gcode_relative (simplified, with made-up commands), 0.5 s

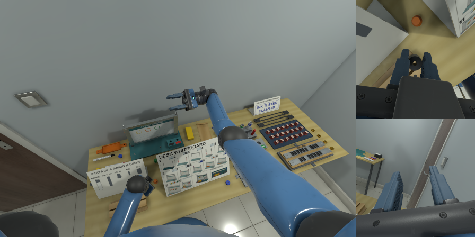R 599 32 493, -39 90 19, 82 25 52, 45. L 329 161 136, 24 -3 -97, -63 -77 -13, 23. Base. Head 0 52. Camera 106 0 997, 62 0 -78, 0 -100 0

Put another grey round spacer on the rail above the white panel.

T2 G91 G1 X77.5 Y35.6 Z73.7 A4.1 B-6.2 C16.1 S13.6
